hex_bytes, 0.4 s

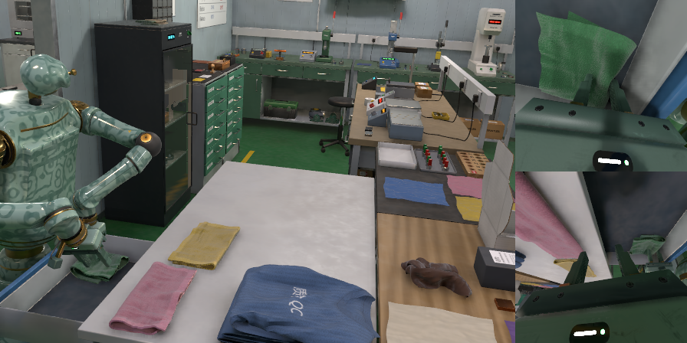R -395 704 1189, 25 85 46, -96 18 20, 50. L -538 890 1549, 2 100 0, -98 2 20, 32. Base. Camera 1599, 2 34 94, 100 -5 0

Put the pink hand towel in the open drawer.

8008008008008008008C480382E74C800800800B50800800800
